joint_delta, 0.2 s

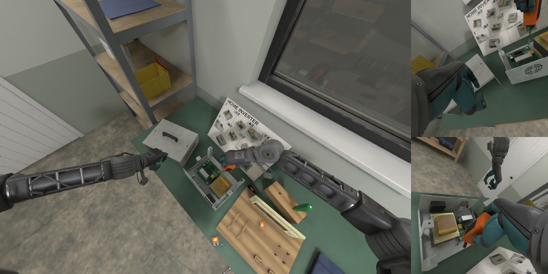R joints 60 44 -79 101 96 -51 -53, 467 -55 196, 7 9 -99, -11 99 9, 36, tips 16 22 124, 22 72 126, 4 73 126, -13 62 120. L joints 73 81 -106 129 33 -39 54, 416 276 172, 0 1 -100, -94 35 0, 6, tips 18 -32 106, 18 -62 108, 7 -43 74, -10 -40 66. Torso joints 478. Base. Head 11 59. Camera 226 13 827, 51 10 -86, 20 -98 0

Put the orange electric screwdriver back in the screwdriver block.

R500501503496505497494485t502540484i499475492m500485495r501498499 L500500500500500500500501t500500500i500500500m500500500r500500500 B500500500 E500500
